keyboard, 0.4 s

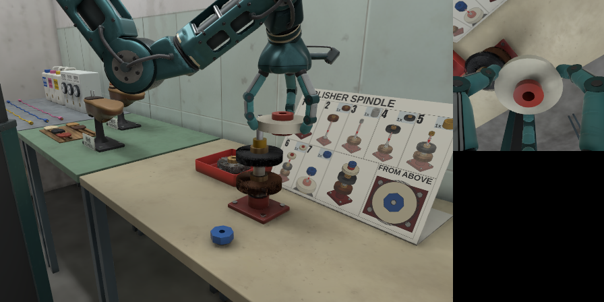R 108 142 626, 1 100 0, -40 0 -92, 92, tips 0 -54 153, 47 27 153, -48 28 153. Base. Camera 389, 0 31 95, 100 1 0

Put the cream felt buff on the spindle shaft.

> a26 r22 w80 q3 x15
